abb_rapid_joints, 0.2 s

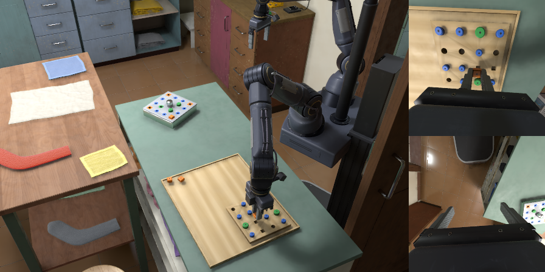R joints -33 32 5 75 -19 86 41, 445 -1 309, 0 0 -100, 0 100 0, 110. L joints 75 34 -47 84 39 57 -65, -64 667 62, 0 0 -100, -91 41 0, 19. Torso joints 562. Base. Camera -536 1451 1157, 52 -57 -64, -74 -67 -1
T_ROB_R: MoveAbsJ [-32.9,32.1,5.3,75.2,-18.6,85.8,41.2], vmax, fine, tool0;
T_ROB_R: g_MoveTo 110.0;
T_ROB_L: MoveAbsJ [75.3,33.6,-47.3,84.4,38.9,57.1,-65.5], vmax, fine, tool0;
T_ROB_L: g_MoveTo 18.7;
Set_torso [562.3];
Set_base [0.0,0.0,0.0];

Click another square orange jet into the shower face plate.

T_ROB_L: MoveAbsJ [67.3,27.9,-50.4,89.7,34.5,56.2,-59.8], vmax, fine, tool0;
T_ROB_L: g_MoveTo 0.0;
